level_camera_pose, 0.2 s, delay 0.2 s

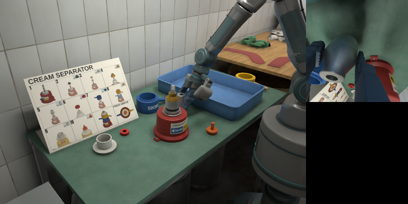R 152 583 1034, -33 94 -12, 33 0 -94, 71. Base. Camera 637, 0 47 88, 100 0 0
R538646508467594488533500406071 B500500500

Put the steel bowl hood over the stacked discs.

R537622506465593491526500403063
